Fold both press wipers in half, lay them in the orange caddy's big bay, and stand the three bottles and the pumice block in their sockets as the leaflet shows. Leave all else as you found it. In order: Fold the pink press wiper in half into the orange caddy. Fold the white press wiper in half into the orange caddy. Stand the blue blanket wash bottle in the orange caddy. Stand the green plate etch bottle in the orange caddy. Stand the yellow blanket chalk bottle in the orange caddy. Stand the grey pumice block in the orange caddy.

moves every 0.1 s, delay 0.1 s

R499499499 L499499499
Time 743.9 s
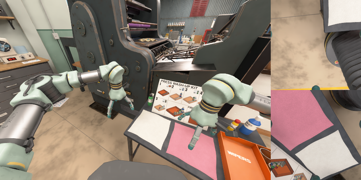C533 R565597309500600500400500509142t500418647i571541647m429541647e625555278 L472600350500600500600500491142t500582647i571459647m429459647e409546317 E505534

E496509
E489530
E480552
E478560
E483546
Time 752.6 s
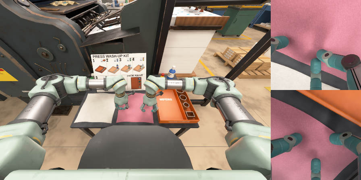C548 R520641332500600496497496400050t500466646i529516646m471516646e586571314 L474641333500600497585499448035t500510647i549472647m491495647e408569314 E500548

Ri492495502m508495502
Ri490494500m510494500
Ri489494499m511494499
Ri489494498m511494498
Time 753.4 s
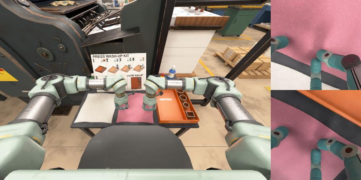C548 R520641332500600496497496400035t500444646i509505647m491505647e586571314 L474641333500600497585499448035t500510647i549472647m491495647e408569314 E500548

R500504500501499500500 L499503498
R500507500 L499506498
R500507500 L499507498
R500505499 L499505499
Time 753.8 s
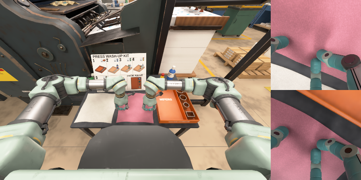C548 R519643332500600497498497400035t500444646i509505647m491505647e586572314 L474643333500600497585499448034t500510647i548472647m491495647e408570313 E500548

R500504499 L500503498
R500503499
R500502499
L500501499
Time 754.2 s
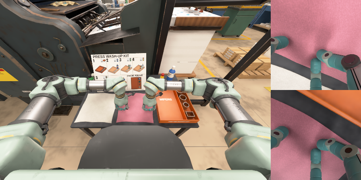C548 R519643332500600498498498400035t500444646i509505647m491505647e585572314 L474643333500600498585499448035t500510647i549472646m491495647e408570314 E500548

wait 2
Li483510500
Li490506503
Li482510499
L499502497i482511498
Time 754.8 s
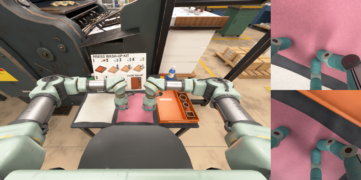C548 R519643332500600497498497400035t500444646i509505647m491505647e585572314 L474643333500600499585499448031t500510647i544474648m491495647e408570314 E500548

Li481511497
Li484509498
Li485508498
Li486508498
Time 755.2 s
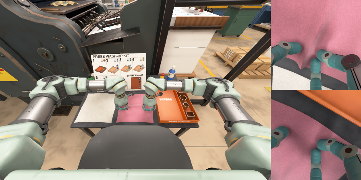C548 R519643332500600497498498400035t500444646i509505647m491505647e585572314 L474643333500600498585499448017t500510646i526485646m492495646e408570313 E500548

Li486508497
Li486507496
Li487507496
Li487507495
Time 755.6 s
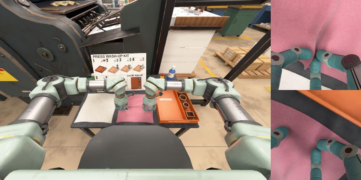C548 R519643332500600497498498400035t500444646i509505647m491505647e585572314 L474643333500600497585499448005t500510646i511494642m493495646e408570313 E500548

Li487507494
Li487508493
Li487508493
Rt500513500 Li487507493
Rt500521502
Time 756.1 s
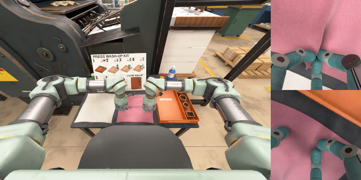C548 R519643332500600498498498400035t500445646i509505647m491505647e585572314 L474643333500600498585499448004t500511647i508496643m491496647e408570313 E500548

Rt500519503
R501502497t500524499
Rt500526497
Rt500527496
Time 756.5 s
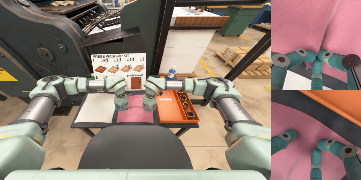C548 R519643333500600499498499400021t500464648i509505647m491505647e586572314 L474643333500600497585499448004t500511647i508496643m490497647e408570313 E500548

Rt500524495
Rt500523494
R500502497498500500500t500522493
Rt500520492
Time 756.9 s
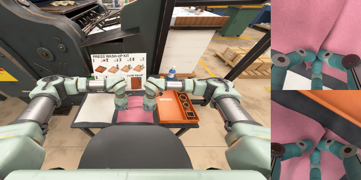C548 R519643332500600498498498400004t500489644i509505646m491505646e586572314 L474643333500600498585499448004t500511647i508496643m490497647e408570313 E500548

R500501497t500520491
hold
hold
hold
